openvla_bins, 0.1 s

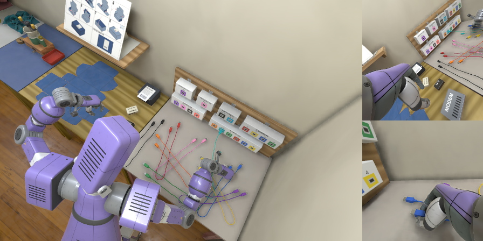R 300 299 1302, 33 2 95, 74 61 -27, 7, tips 16 31 123, 16 62 124, 6 43 72, -10 41 65. L -449 -46 1124, -9 50 86, -77 51 -38, 15, tips 15 -25 124, 15 -68 125, 6 -43 75, -10 -40 67. Base. Camera 1251, 10 -50 -86

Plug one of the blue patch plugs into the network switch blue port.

128 128 128 128 128 128 1 128 128 128 128 128 128 128 128 127 128 128 127 128 128 128 128 128 128 42 128 128 128 128 128 128 128 128 128 128 128 128 128 128 128
